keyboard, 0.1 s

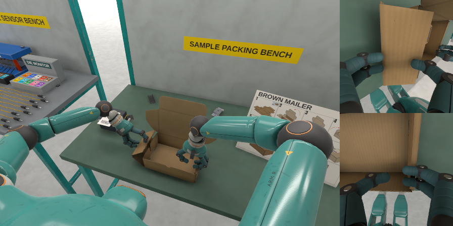R 80 676 454, -7 100 4, 94 8 -33, 21, tips 0 -20 129, 12 18 131, -12 18 130. L -142 677 567, 64 73 -22, 69 -68 -24, 47, tips 0 34 132, 12 -30 130, -12 -30 130. Base. Camera 752, -1 65 76, 100 1 0

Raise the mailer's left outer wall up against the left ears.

R> z4 L> d7 r6 s2 l2 x3 thumb 0 -1 -1
